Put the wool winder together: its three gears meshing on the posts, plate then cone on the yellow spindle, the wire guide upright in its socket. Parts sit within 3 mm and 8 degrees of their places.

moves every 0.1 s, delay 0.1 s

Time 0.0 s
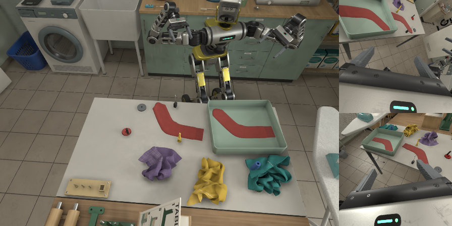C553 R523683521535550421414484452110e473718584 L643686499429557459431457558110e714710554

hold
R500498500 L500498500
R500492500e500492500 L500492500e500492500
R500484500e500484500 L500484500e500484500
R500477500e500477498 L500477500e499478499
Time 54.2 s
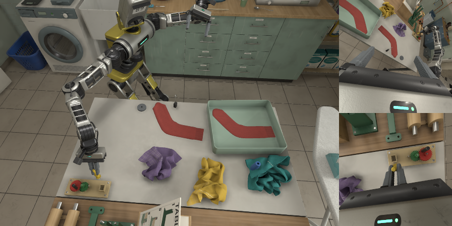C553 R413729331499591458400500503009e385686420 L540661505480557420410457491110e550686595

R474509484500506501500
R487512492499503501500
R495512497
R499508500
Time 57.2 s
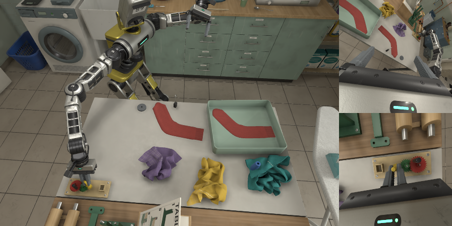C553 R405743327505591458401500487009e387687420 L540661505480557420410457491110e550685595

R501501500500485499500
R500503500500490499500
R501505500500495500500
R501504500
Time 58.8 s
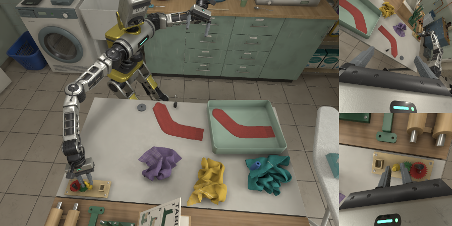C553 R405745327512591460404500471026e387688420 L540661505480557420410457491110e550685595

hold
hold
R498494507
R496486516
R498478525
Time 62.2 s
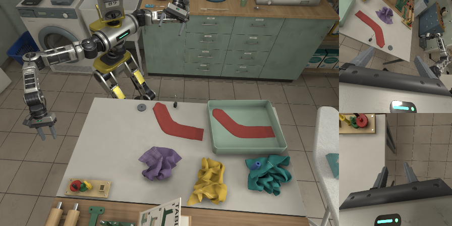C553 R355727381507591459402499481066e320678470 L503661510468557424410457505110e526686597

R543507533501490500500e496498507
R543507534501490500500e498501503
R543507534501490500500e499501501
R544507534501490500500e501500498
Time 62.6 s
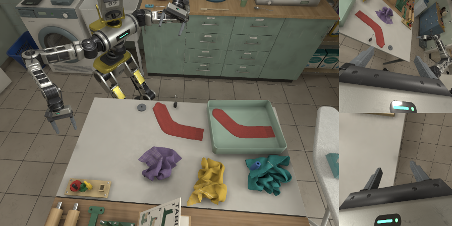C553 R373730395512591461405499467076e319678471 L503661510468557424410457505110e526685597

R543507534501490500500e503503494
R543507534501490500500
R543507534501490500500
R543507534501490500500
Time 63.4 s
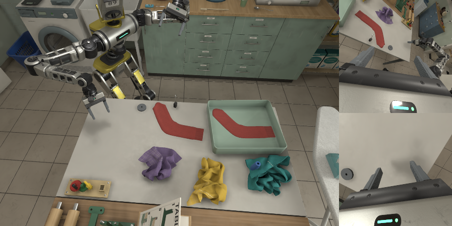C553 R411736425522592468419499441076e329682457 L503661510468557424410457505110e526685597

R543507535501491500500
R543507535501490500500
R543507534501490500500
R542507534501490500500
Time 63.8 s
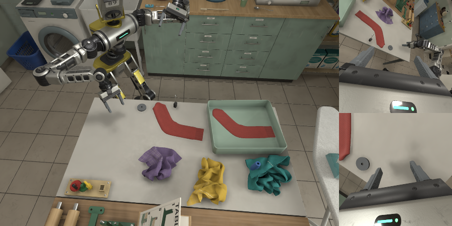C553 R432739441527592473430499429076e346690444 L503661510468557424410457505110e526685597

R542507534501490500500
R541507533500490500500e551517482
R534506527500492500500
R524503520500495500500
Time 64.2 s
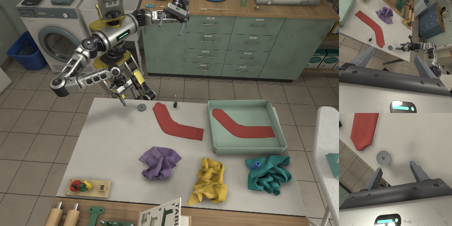C553 R447742454530593477439500420076e367698436 L503661510468557424410457505110e526686597

R512502511501497500500
hold
R500500500
hold
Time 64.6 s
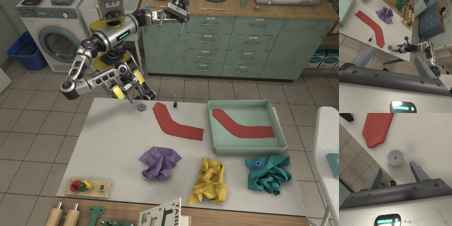C553 R452742458530593479442500418076e371699436 L503661510468557424410457505110e526686597

hold
hold
R504509497
R508518494
R510524492
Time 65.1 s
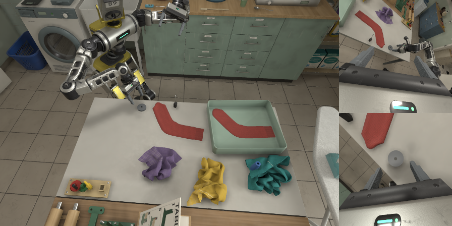C553 R453746456530593479442500418076e372701436 L503661510468557424410457505110e526686597

R511525491
R510522493
R508517495
R506514496
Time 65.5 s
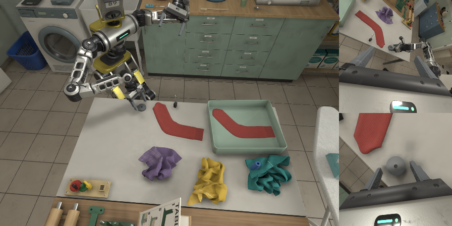C553 R458756453530593479442500418076e375705436 L503661510468557424410457505110e526686597

R504511496
R502506498
hold
hold
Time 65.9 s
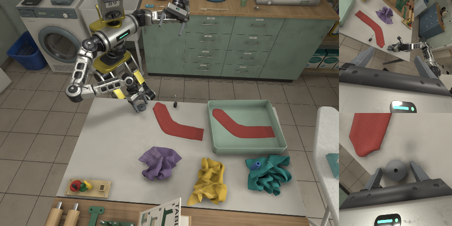C553 R459759452531593479442500418076e375706437 L503661510468557424410457505110e526686597

R500500500
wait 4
R501500500
hold
hold
hold
R497491502
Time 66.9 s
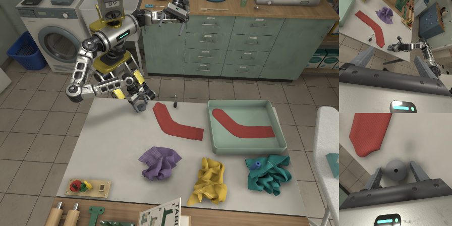C553 R459758452530593479442500418076e375706437 L503661510468557424410457505110e526686597

R493481505
R489472508
R486468511
R487472510
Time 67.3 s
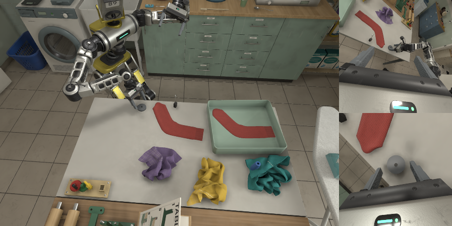C553 R455748456531593479442500418076e373702436 L503661510468557424410457505110e526686597

R490480507
R495490503
hold
R500500500
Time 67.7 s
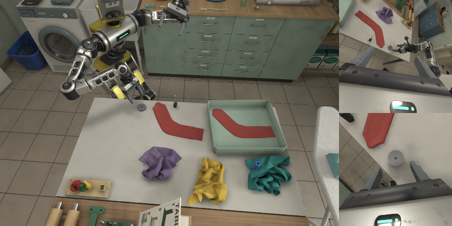C553 R452742457531593479442500418076e372700436 L503661510468557424410457505110e526686597

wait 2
R504509497
R508518494e502504500
R510524492e505506501
R511526492499500500500e506509501
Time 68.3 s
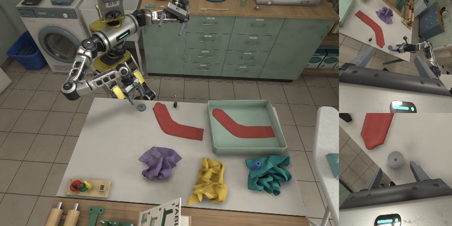C553 R455749455530593479442500418076e373702436 L503661510468557424410457505110e526685597

R509523493
R507517495
R506513496
R505511497
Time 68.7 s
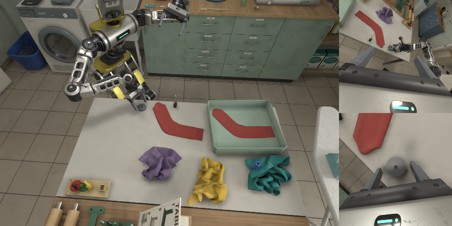C553 R458756453530593478442500418076e375705437 L503661510468557424410457505110e526685597

R503506498
hold
hold
hold
hold
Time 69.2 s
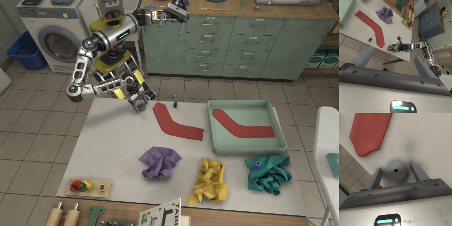C553 R459759452530593478442500418076e376706437 L503661510468557424410457505110e526685597

R500500500500500500460
R500500500500500500460
R500500500500500500460
R500500500500500500490
R500494500500500500490
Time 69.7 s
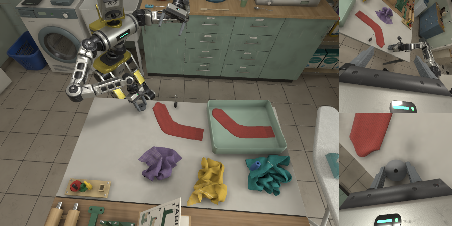C553 R459759452530593478442500418053e376706437 L503661510468557424410457505110e526685597

R500483500500500500490
R500469500
R500458500
R501452500
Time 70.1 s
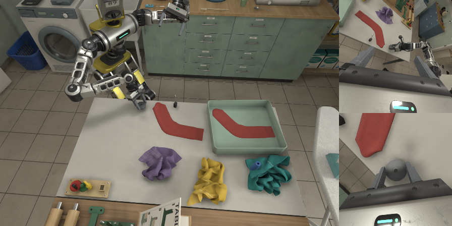C553 R459749452531593478442500418053e376702436 L503661510468557424410457505110e526685597

R501450500
R500456500
R500466500e507485498
R501479500e503489498
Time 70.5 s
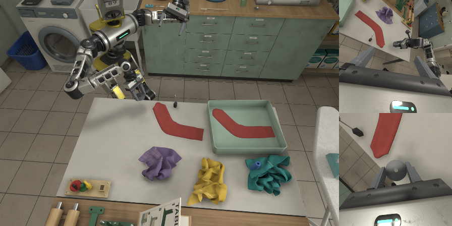C553 R459729452531593478442500418053e379695435 L503661510468557424410457505110e526686597

R500491500
hold
hold
hold
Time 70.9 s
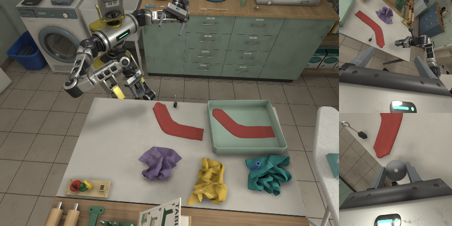C553 R459725452530593478442500418053e379693434 L503661510468557424410457505110e526685597

hold
B501500500
B508500503
B520500508
R502501499 B534500513
B546501517
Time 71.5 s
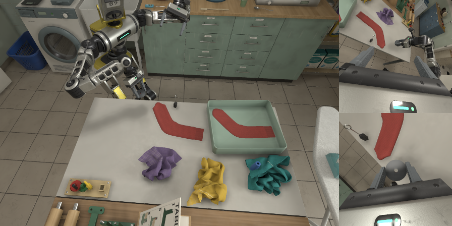C553 R465725450531593478444500417053e388694429 L507661509470557424410457504110e531685595

B554501521
B560501523
B562501524
B560502523
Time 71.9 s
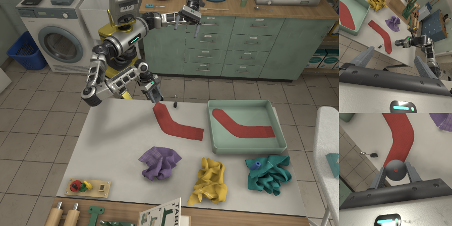C553 R491725439532593480449500414053e417694413 L530661501475557422410457498110e549685588

L500500501 B555502521
B547501518
B535500514
B522500509
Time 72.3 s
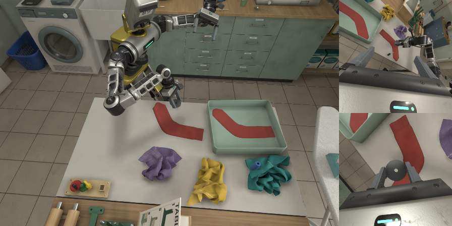C553 R519726431533593483455499411053e443694402 L554661495479557421410456492110e564686584

B509500504
hold
hold
hold
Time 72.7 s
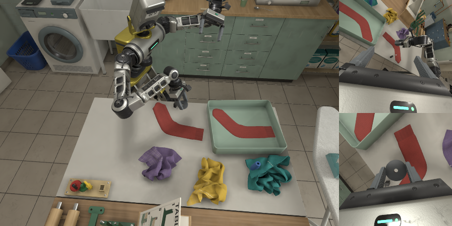C553 R521725430533593483455499411053e445694401 L556661494480557420410457491110e566686584

L501500499
hold
hold
hold
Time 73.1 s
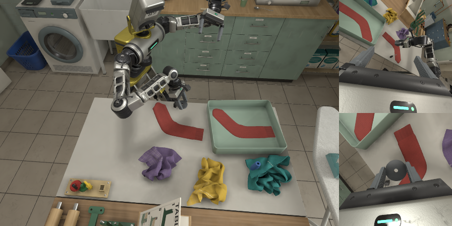C553 R521725430533593483455500411053e445694401 L556661494480557420410457491110e566685584

R492500491500504500500
R483500480500509500500
R475500470500514500500
R470500464500517500500
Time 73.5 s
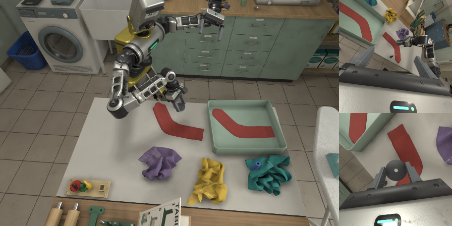C553 R515726423531593479445500417053e437693400 L556661494480557420410457491110e566685584

R467499460500518500500
R464499459500518500500
R462500459500518501500
R461500459500518501500
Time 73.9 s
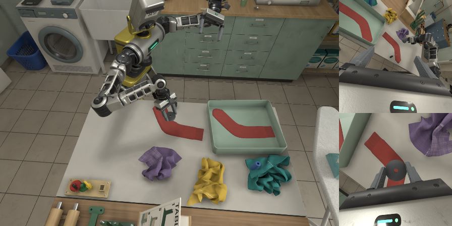C553 R497725403523593471422500437053e418690403 L556661494480557420410457491110e566685584

R459500460500517500500
R458500461499517500500
R456500463499516500500
R456500464500515500500
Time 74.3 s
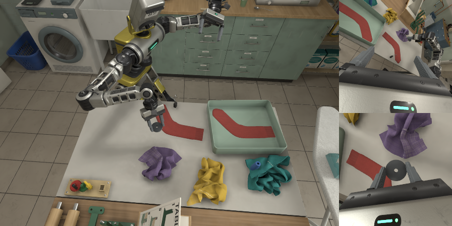C553 R479726386516593466409500458053e401685410 L556661494480557420410457491110e566685584

R456499465500514500500e470493519
R455499465500513501500
R455500465500513501500
R455501465500513500500
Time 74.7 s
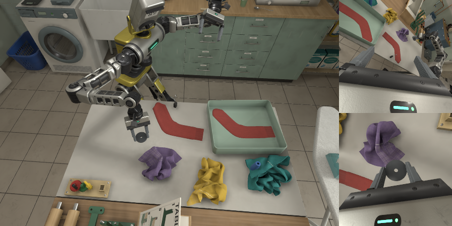C553 R462725373509593464403500475053e389682418 L556661494480557420410457491110e566685584

R456500465499514500500
R456499465499515500500
R456499464499515501500e494499506
R457500464500514501500e498501502
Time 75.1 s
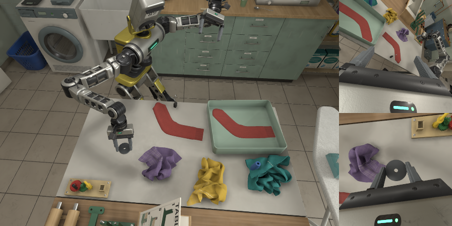C553 R442725358501593462400500496053e385680422 L556661494480557420410457491110e566685584

R457500463500515500500e501501499
R457499463499515500500e504503495
R458499463499515501500e507502493
R459500462499516501500e511502490
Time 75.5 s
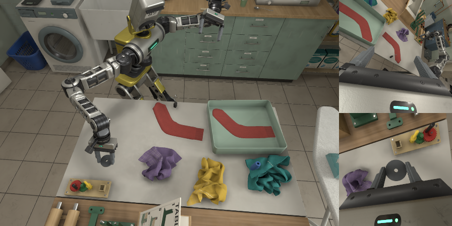C553 R424725342493593463402500518053e386681421 L556661494480557420410457491110e566685584

R459500462500516501500e517504485
R460500464500516500500e520506483
R469505472499512500500e517507486
R481509482499508501500
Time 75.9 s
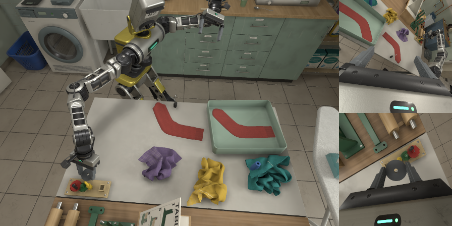C553 R406727326485593466409500541053e394683414 L556661494480557420410457491110e566685584

R491511491499504501500
R498511497
hold
R501502500
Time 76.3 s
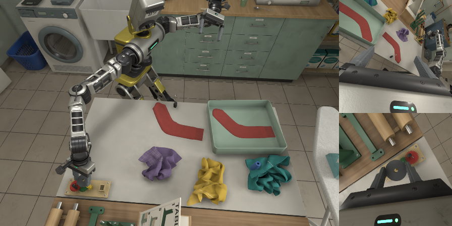C553 R405730325483593466410499543053e395684413 L556661494480557420410457491110e566685584

hold
hold
hold
R500504500
R499509500
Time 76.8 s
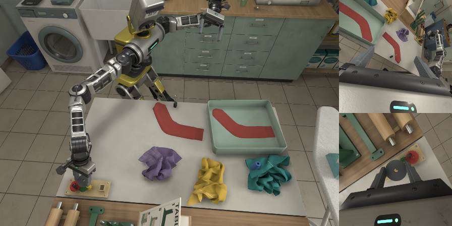C553 R405731325483593466410499543053e395684413 L556661494480557420410457491110e566685584

R499510500
R499508500
R500505500
hold
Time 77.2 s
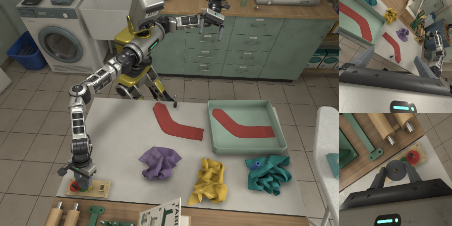C553 R404735325483593466410499543053e395684413 L556661494480557420410457491110e566685584

R500500500
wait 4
R499500500
hold
hold
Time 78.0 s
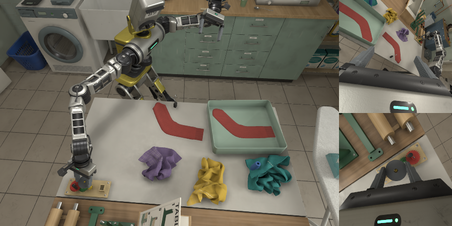C553 R404735325484593466410499543053e395684413 L556661494480557420410457491110e566685584

hold
R500508500
R500517500
R500521500
R500520500
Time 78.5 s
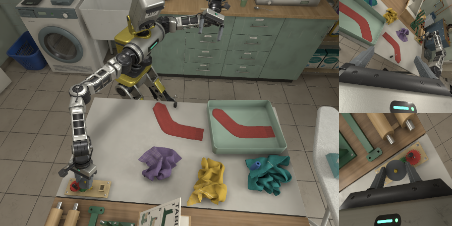C553 R404741325483593466410499543053e395684413 L556661494480557420410457491110e566685584

R500516500
R500511500
hold
R500501501
